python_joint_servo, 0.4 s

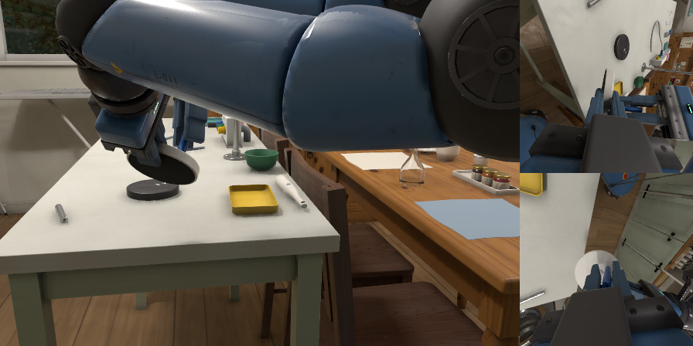R joints 0 44 53 31 -108 127, 631 -110 152, -21 49 -85, -81 39 43, 23. L joints -13 25 76 39 -69 21, 650 -51 143, 34 -68 -65, 6 -67 74, 15. Torso joints 765. Camera 287 417 266, 39 -88 -26, -91 -41 0
right.servo_j([0.006, 0.764, 0.922, 0.539, -1.887, 2.218])
right.gripper.move(0.023)
left.servo_j([-0.228, 0.438, 1.321, 0.681, -1.208, 0.375])
left.gripper.move(0.015)
torso.move(0.765)

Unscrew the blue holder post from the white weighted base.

right.servo_j([0.044, 0.875, 0.641, 0.663, -1.870, 2.856])
left.servo_j([-0.224, 0.431, 1.333, 0.693, -1.209, 0.373])
left.gripper.move(0.000)
